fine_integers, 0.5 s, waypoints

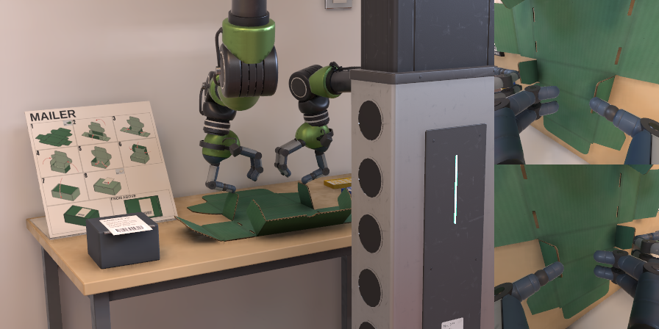R 473 -74 73, 3 47 -88, 4 88 47, 39, tips 0 -26 128, 12 30 131, -12 30 131. L 481 59 73, -2 -47 -88, 5 88 -47, 39, tips 0 26 128, 12 -31 131, -12 -31 130. Base. Camera -1144 843 492, 88 -43 -20, -44 -90 -3
47338,-7407,7333,786,30299,7556,3889,0,-2574,12820,1152,3030,13087,-1152,3021,13075,48105,5896,7339,-819,-30358,7557,3939,0,2576,12835,1152,-3060,13094,-1152,-3087,13032,0,0,0

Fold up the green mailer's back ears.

47542,-5714,3579,799,30190,8109,4895,0,-3565,13123,1152,3096,13121,-1151,3049,13084,48171,4190,3698,-823,-30248,8113,4856,0,3523,13092,1152,-3068,13084,-1152,-3096,13023,11,0,0
